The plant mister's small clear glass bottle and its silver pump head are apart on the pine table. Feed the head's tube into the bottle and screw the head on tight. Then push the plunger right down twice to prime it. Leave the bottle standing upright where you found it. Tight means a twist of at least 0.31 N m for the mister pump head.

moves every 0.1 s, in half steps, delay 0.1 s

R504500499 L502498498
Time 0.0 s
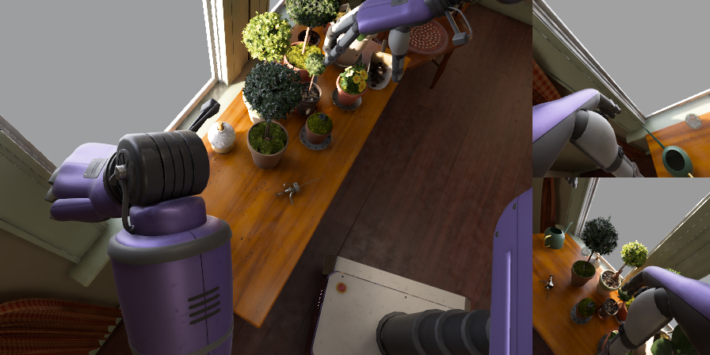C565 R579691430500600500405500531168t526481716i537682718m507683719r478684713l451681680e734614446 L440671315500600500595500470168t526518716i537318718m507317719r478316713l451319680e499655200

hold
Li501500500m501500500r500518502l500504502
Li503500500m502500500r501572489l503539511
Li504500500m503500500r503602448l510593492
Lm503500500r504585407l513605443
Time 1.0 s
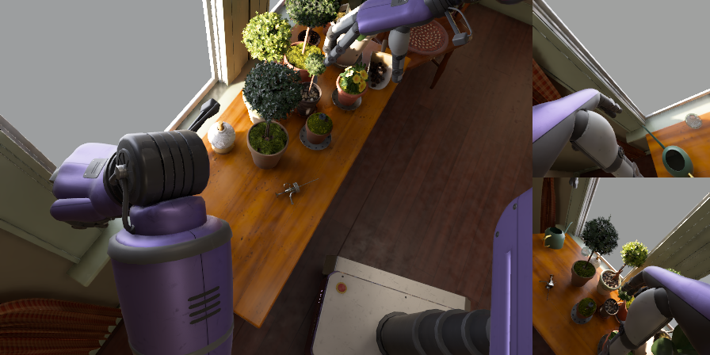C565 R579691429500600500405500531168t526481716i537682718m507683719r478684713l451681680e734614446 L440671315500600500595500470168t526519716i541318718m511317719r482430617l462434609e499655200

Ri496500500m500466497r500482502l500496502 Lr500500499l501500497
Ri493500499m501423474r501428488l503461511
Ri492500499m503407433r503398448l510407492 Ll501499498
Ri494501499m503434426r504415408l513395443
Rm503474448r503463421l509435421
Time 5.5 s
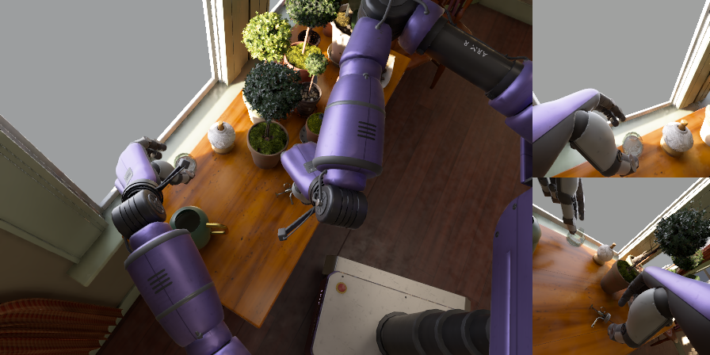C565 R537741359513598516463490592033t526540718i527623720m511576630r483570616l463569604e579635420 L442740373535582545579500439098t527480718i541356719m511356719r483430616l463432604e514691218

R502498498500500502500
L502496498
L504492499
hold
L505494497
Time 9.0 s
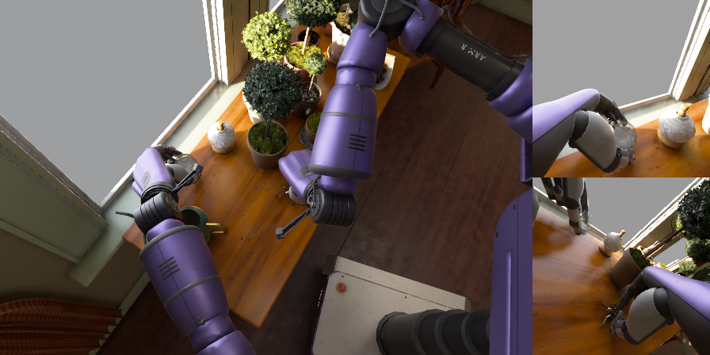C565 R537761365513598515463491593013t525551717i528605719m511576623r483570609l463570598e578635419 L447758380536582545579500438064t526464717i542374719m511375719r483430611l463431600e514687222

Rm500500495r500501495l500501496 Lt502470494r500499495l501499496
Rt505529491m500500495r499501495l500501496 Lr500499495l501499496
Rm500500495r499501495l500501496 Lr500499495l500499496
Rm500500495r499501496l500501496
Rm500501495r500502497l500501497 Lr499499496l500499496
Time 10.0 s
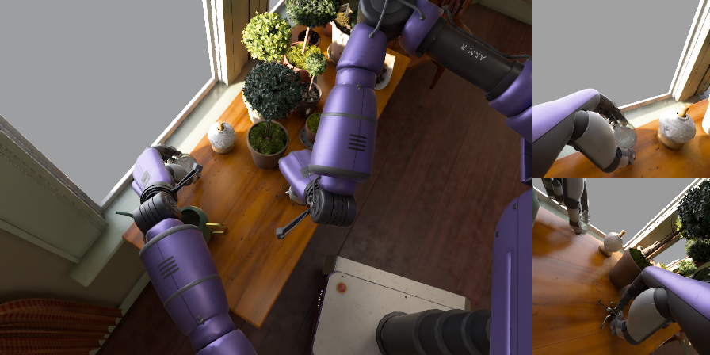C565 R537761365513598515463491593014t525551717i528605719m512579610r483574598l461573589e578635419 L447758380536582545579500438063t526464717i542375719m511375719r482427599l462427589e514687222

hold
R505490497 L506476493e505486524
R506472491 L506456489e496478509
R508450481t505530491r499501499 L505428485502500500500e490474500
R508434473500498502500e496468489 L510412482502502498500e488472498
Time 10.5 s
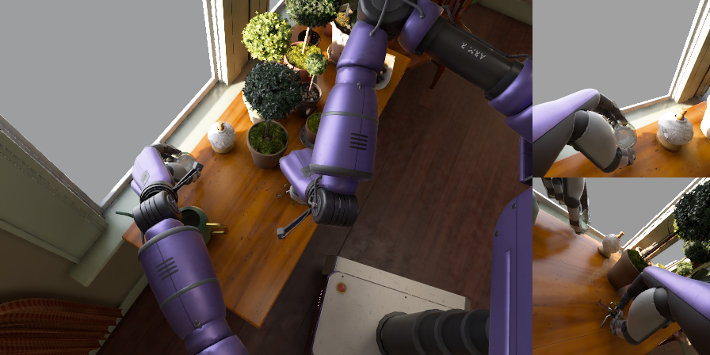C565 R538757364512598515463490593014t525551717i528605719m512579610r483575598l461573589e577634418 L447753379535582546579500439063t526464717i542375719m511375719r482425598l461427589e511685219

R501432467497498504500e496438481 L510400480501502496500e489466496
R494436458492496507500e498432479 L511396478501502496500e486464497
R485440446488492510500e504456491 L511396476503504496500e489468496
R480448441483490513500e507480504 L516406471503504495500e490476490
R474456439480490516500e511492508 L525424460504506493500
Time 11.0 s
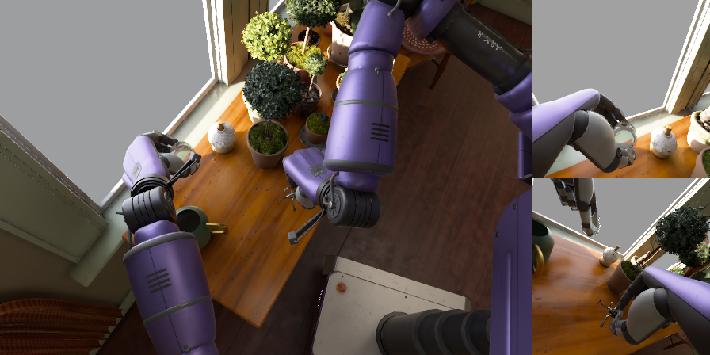C565 R535740352504600509459493591014t526551717i528605719m512579610r482575598l461574589e578619415 L450728373536580548579501439063t526464717i542375719m511375719r482425598l461427589e504675207

R471460435478490518500e512498513 L534444446504506493500
R469460432477488520500e513498515 L543468429506506491500
R469458434477488520500 L551484421508508489500
R471460435477488520500e512528523 L556496416509508486500
R468460436477490520500e511534527 L559500414507510485500
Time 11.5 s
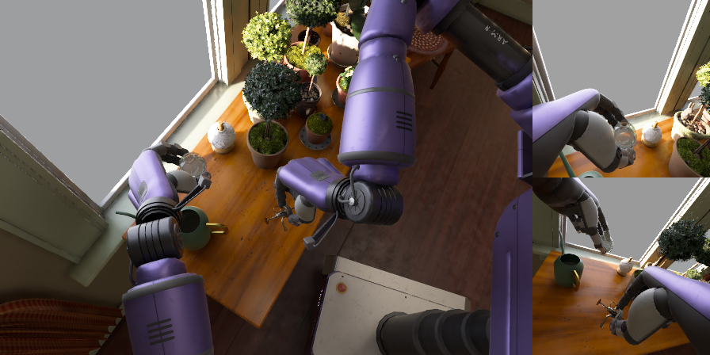C565 R525730333487599490450502587014t526551717i528605719m512579610r482575598l461574589e580614416 L461717357540575553578502438063t526464717i542375719m511375719r482425598l461427589e500675184

R470462437477490520500e510528522 L557502412507510487500
R469462434477488522500e510522520 L557502412507510485500
R469462432477488522500e508526520 L557506412505510485500
R469462434477488522500e507530518 L554508415505510487500
R468464436477488522500e507530518 L548516416507510487500
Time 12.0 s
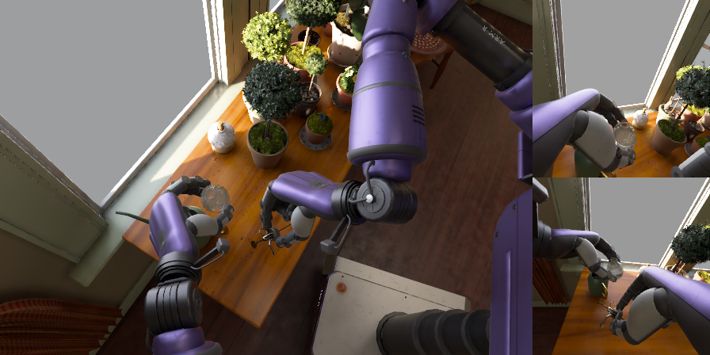C565 R515719314472591470440508580014t526551717i528605719m512579610r482575598l461574589e581618419 L477718333548567557576501435063t526464717i542375719m511375719r482425598l461427589e503685154

R466466436477488522500e503534513 L544532417507512485500
R462476437477490520500e500540512 L535548420510512484500
R458488438478490518500e494552507 L527558420510510484500
R452502439480490518500e487560501 L523568419510508484500
R448508438480492518500e485564495 L521566421511508486500e527542487
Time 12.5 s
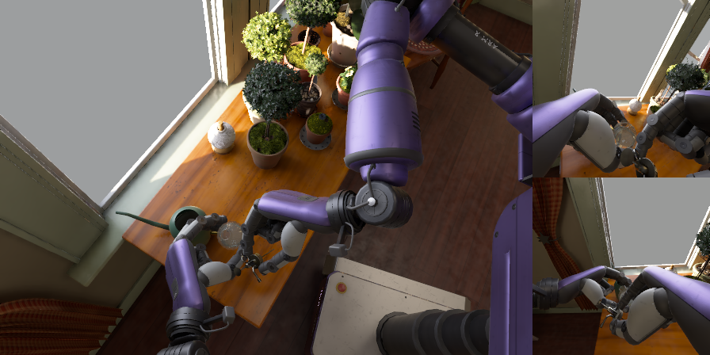C565 R503713295462578451431511571014t526551717i528605719m512579610r482575598l461574589e580624419 L488728311557556560573500431063t526464717i542375719m511375719r482425598l461427589e514697131

R447514440482492517500e483570492 L520570423511508486500e555572471
R444518443482492517500e484578490 L518570422511506486500e566588477
R448518444482492517500e489604496 L524572423511506486500e563578481
R455514450485494515500e496630497 L519560430511506488500
R465512464487498512500e502626498 L517548450506506489500
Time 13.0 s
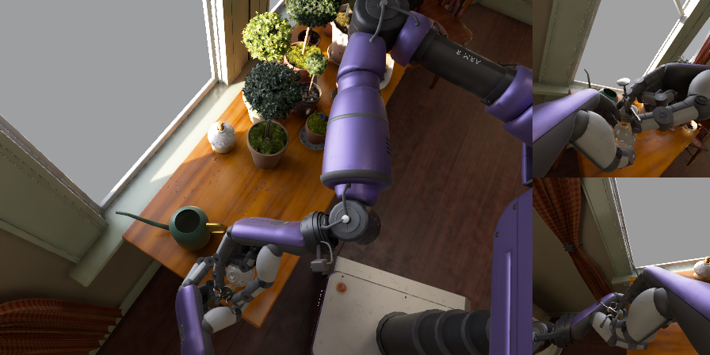C565 R488716278458566437424512563014t526551717i528605719m512579610r482575598l461574589e574641415 L494746291565543563569501428063t526464717i542375719m511375719r482425598l461427589e531712116

R474508478490498510500e510608500 L511532466504506493500t504469494m499515496
R488504487 L506516481
L504504493
hold
hold
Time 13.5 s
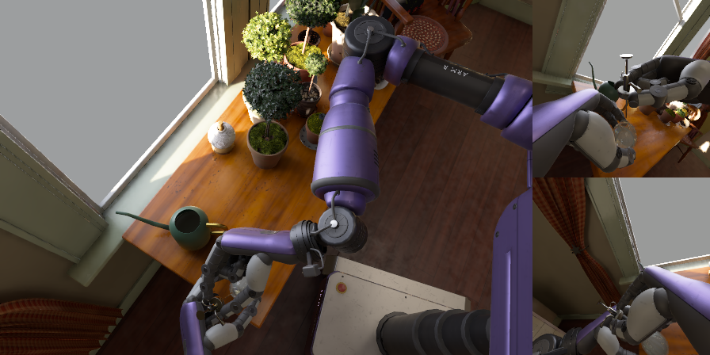C565 R483718273456561434422511561014t526551717i528605719m512579610r482575598l461574589e574660414 L496752284568539562567500426063t527464718i542374719m510375719r482425598l461427589e538718113

hold
hold
R502496498
L502498498
hold
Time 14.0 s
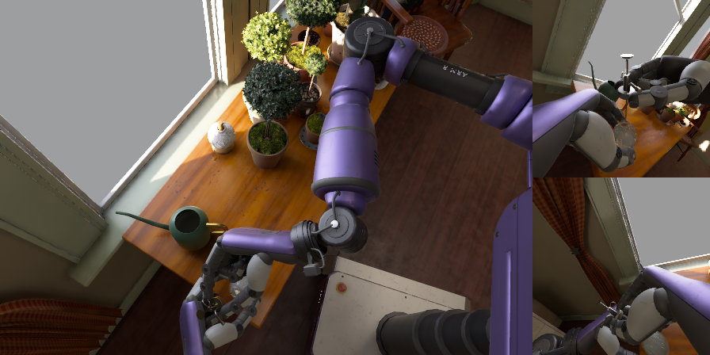C565 R483718274456560433422511562014t526551717i528605719m512579610r482575598l461574589e575660414 L496752284568539562567500426063t527464718i542374719m510375719r482425598l461427589e537718113

R504498499
hold
hold
R507508504496502501500e512530511
R512518511493502503500e523558515
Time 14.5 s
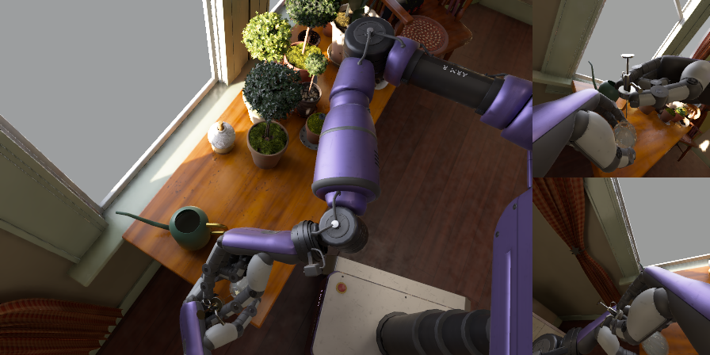C565 R483717274455560433422511562014t526551717i528605719m512579610r482575598l461574589e575660414 L496752284568539562567500426063t527464718i542374719m510375719r482425598l461427589e537718113

R517530516e534580521 L502498500
R519534516495500503500e541590521
R521538517e543588519 Lt502470494
R521540517e538570514
R521540517e540564514
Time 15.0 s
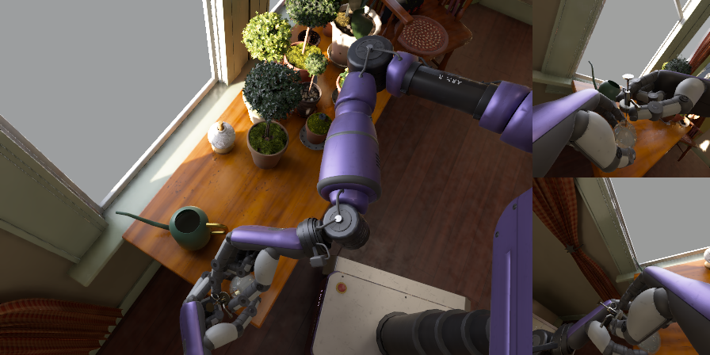C565 R487727278455557432422512562014t526551717i528605719m512579610r482575598l461574589e583679419 L496752284568539562567500426063t527464718i542374719m510375719r482425598l461427589e537718113

R521538515t505530491i503474491e542566513
R520532512e533550509 L502498498500500498500
R514524511e521528506 Lt502468493i498517496m500517495
R509516506e513514505
R507510504500502500500e508508502
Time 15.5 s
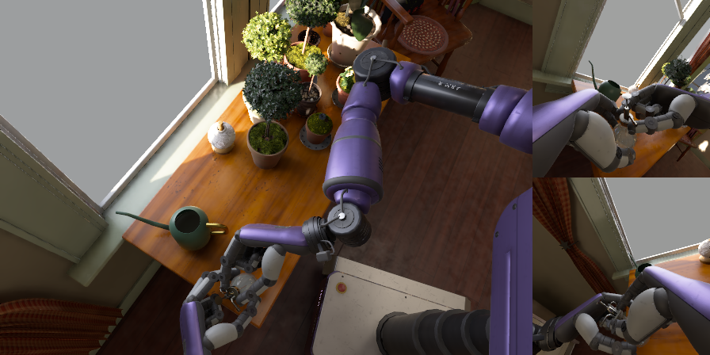C565 R491736282454556431422512562014t527552717i527605719m512579610r482575598l461574589e592692422 L496752284569538562567499426063t526464718i541375719m510375719r482425598l461427589e537718113

R507508504e504504501
R506506501
R504506501
R504506501
R504506499
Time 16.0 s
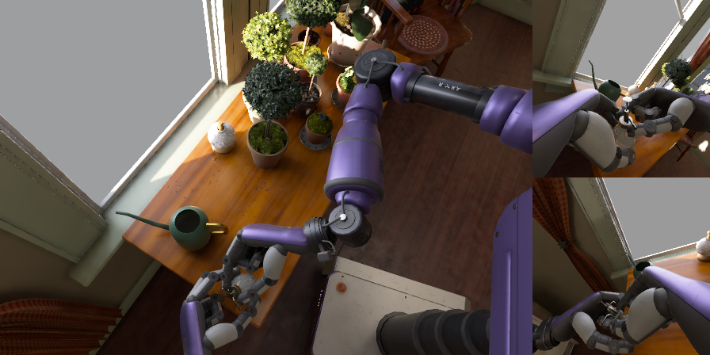C565 R492738283453556432423512563014t527552717i527605719m512579610r482575598l461574589e593693423 L496752284569538562567499426063t526464718i541375719m511375719r482425598l461427589e538718113

R502508498
hold
R501502496
hold
R503502496
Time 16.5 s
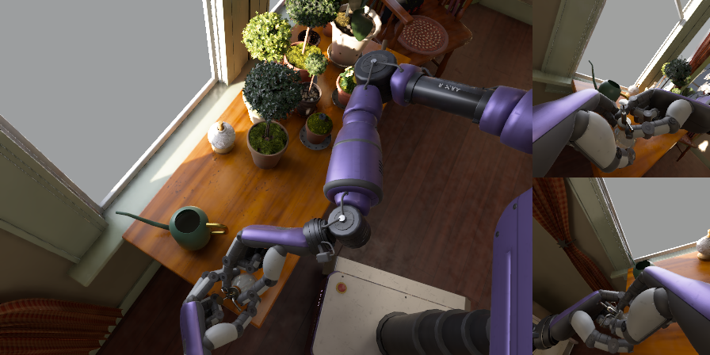C565 R492739282453556432423512563014t527552717i527605719m512579610r482575598l461574589e593694422 L496752284569538562567499426063t526464718i541375719m511375719r482425598l461427589e537718113

R504500499
R506498501
hold
R504498501
Rt502529491
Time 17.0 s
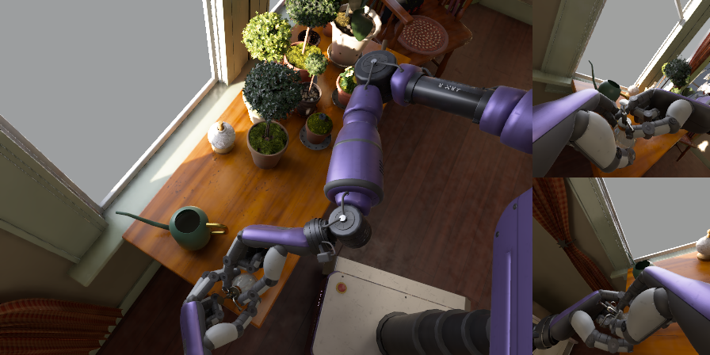C565 R492739282453557432423512563014t527552717i527605719m512579610r482575598l461574589e594694422 L496752284569538562567499426063t526464718i541375719m511375719r482425598l461427589e538718113

hold
hold
hold
hold
hold
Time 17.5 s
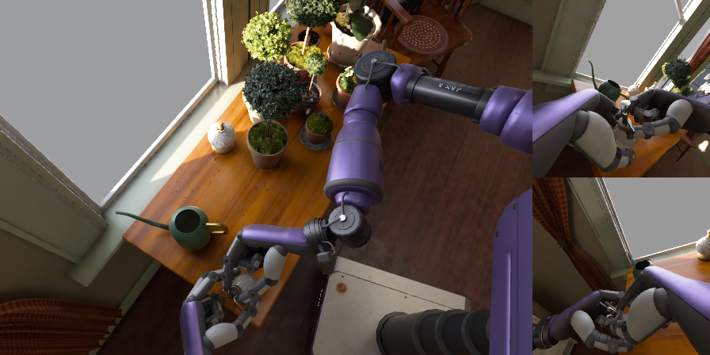C565 R492739283453557432423512562014t525552717i527605719m512579610r482575598l461574589e594694422 L496752284569538562567499426063t526464718i541375719m511375719r482425598l461427589e537718113

hold
hold
hold
hold
hold
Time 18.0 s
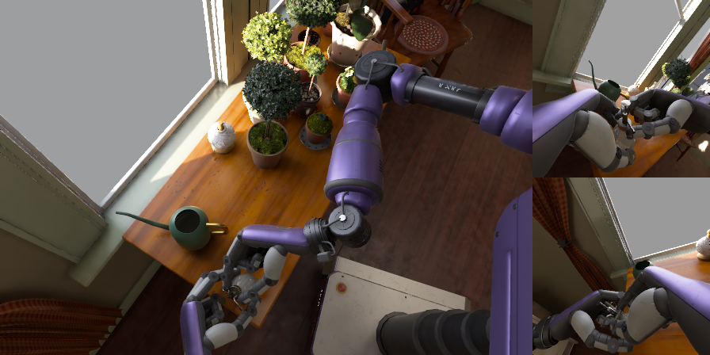C565 R492739283453556432423512563014t525552717i527605719m512579610r482575598l461574589e594694422 L496752284569538562567499426063t526464718i541375719m511375719r482425598l461427589e537718113

hold
hold
hold
hold
hold
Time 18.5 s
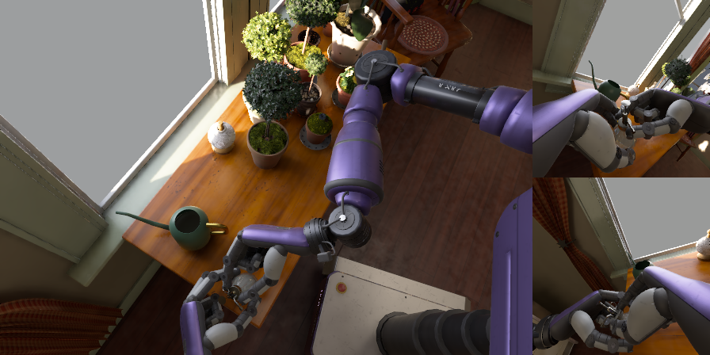C565 R492739283453557432423512563014t525552717i527605719m512579610r482575598l461574589e594694422 L496752284569538562567499426063t526464718i541375719m511375719r482425598l461427589e537718113

hold
hold
hold
hold
hold
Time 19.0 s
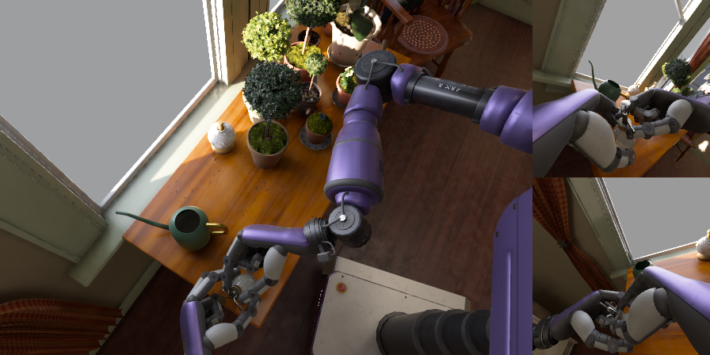C565 R492739283453557432423512563014t525552717i527605719m512579610r482575598l461574589e594694422 L496752284569538562567499426063t526464718i541375719m511375719r482425598l461427589e537718113

hold
hold
hold
hold
hold
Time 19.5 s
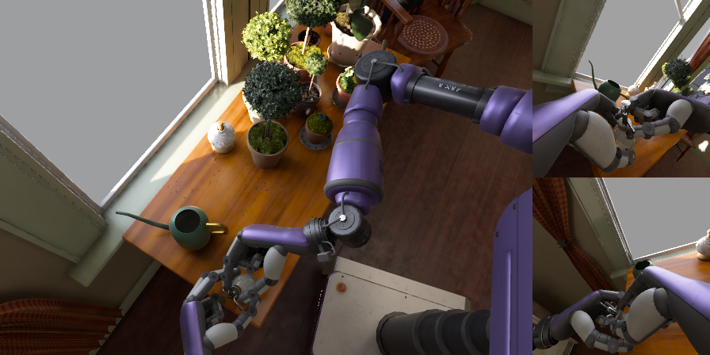C565 R492739283453557432423512563014t525552717i527605719m512579610r482575598l461574589e594694422 L496752284569538562567499426063t526464718i541375719m511375719r482425598l461427589e537718113

hold
hold
hold
hold
hold
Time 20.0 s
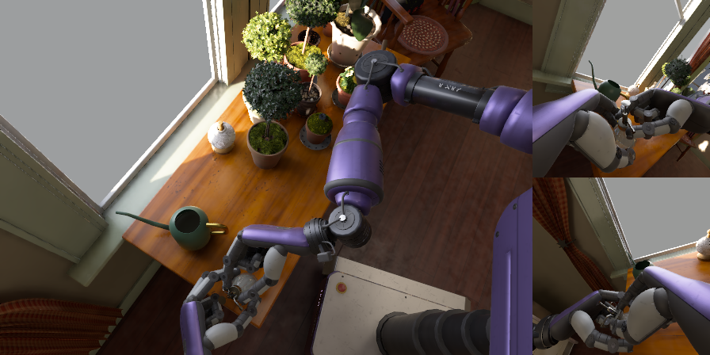C565 R492739283453557432423512563014t525552717i527605719m512579610r482575598l461574589e594694422 L496752284569538562567499426063t526464718i541375719m511375719r482425598l461427589e537718113

hold
hold
hold
hold
hold
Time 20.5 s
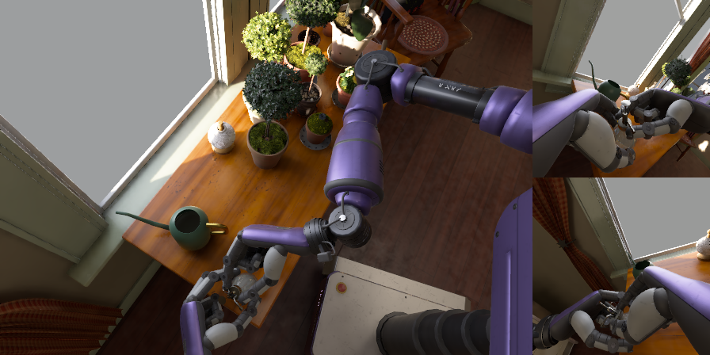C565 R492739283453557432423512563014t525552717i527605719m512579610r482575598l461574589e594694422 L496752284569538562567499426063t526464718i541375719m511375719r482425598l461427589e537718113

hold
hold
hold
hold
hold
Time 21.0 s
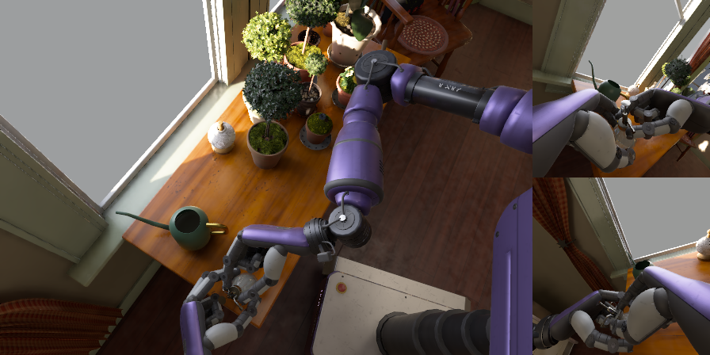C565 R492739283453557432423512563014t525552717i527605719m512579610r482575598l461574589e594694422 L496752284569538562567499426063t526464718i541375719m511375719r482425598l461427589e537718113

hold
hold
hold
hold
hold
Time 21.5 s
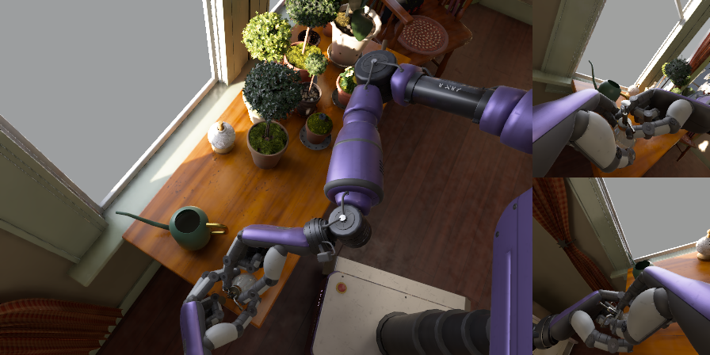C565 R492739283453557432423512563014t525552717i527605719m512579610r482575598l461574589e594694422 L496752284569538562567499426063t526464718i541375719m511375719r482425598l461427589e537718113

hold
hold
hold
hold
hold
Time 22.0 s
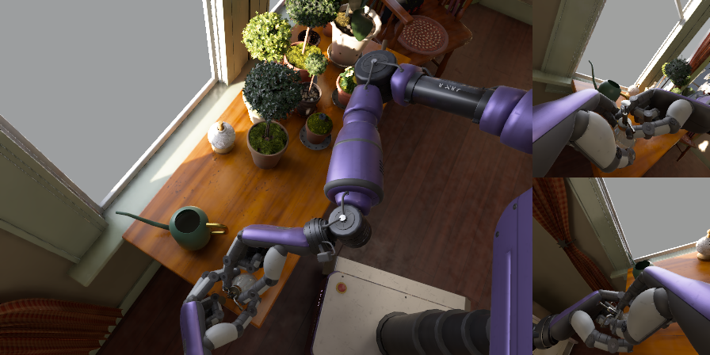C565 R492739283453557432423512563014t525552717i527605719m512579610r482575598l461574589e594694422 L496752284569538562567499426063t526464718i541375719m511375719r482425598l461427589e537718113

hold
hold
hold
R502498498500502500500 L500496498498496500500
R504498499502504502500 L502496498496492497500
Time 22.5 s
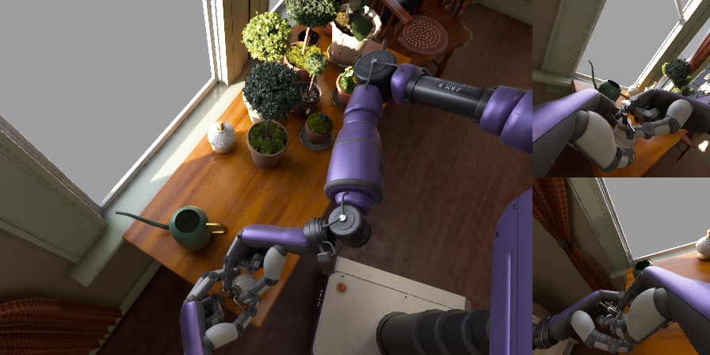C565 R492739283453557432423512563014t525552717i527605719m512579610r482575598l461574589e594694422 L496752284569538562567499426063t526464718i541375719m511375719r482425598l461427589e537718113

R505498497504506503500 L503496496495486495500
R505498495505510503500 L505496497493482494500
R505498495505512505500 L503496495491480494500
R508498493505512505500e492534470 L503496495491480492500
R508498493505512505500e497540467 L503496496491482492500
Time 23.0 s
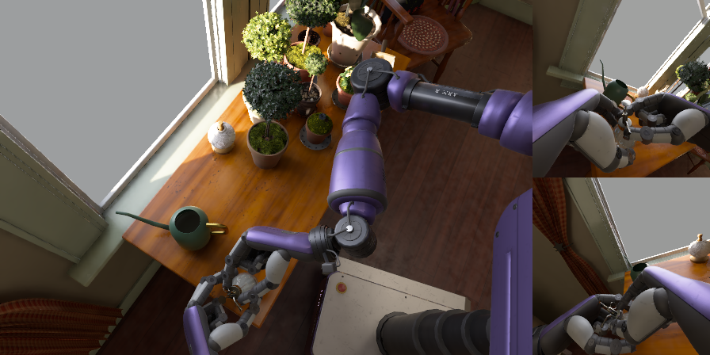C565 R493739283447557438428507569014t525552717i527606719m512579610r482575598l461574589e591698418 L496752284561539569577490437063t526464718i542375719m511375719r482425598l461427589e538712106

R505498495505512505500e500540471 L505496497491484494500
R503496495503508505500 L503494496493486496500
R505498497502506502500 L503498496495490497500
hold
R502498498500502500500
